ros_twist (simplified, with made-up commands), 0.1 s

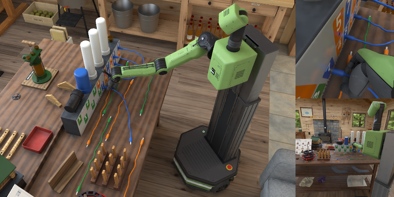R 614 -455 833, 54 8 -84, -59 -67 -44, 0, tips 18 38 105, 19 55 108, 6 45 62, -10 44 56. Base. Camera 956 879 2345, -28 -58 -76, -90 43 0

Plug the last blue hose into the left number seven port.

twist: {linear: {x: 0.032, y: -0.008, z: 0.001}, angular: {x: 0.06, y: -0.07, z: -0.01}}
gripper: {position: 0.000}
thumb: {thumb_x: 0.000, thumb_y: 0.000, thumb_z: 0.000}
index: {index_x: 0.000, index_y: 0.000, index_z: 0.000}
middle: {middle_x: 0.000, middle_y: 0.000, middle_z: 0.000}
ring: {ring_x: 0.000, ring_y: 0.000, ring_z: 0.000}
cmd_vel: {linear: {x: 0.000, y: 0.000}, angular: {z: 0.00}}
